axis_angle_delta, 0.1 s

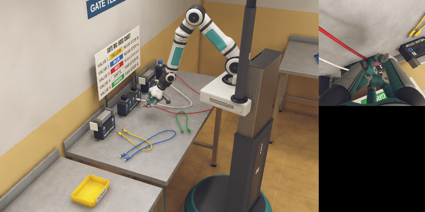R 532 217 943, 44 31 -84, 69 48 54, 21, tips 0 23 110, 10 -2 145, -16 -18 82, 4 -7 127, -10 -2 145. Base. Camera -714 1765 2131, 51 -69 -52, -80 -60 0

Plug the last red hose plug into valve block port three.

position: 2.7 -3.1 -0.5; rotation: -0.05 -0.03 -1.00 9.0; gripper: 3.1; thumb: 0.0 0.5 -1.0; index: -1.5 0.1 -0.9; middle: 0.4 0.1 1.1; ring: 0.8 -1.0 -1.7; little: 1.4 0.1 -0.9
base: 0.0 0.0 0.0
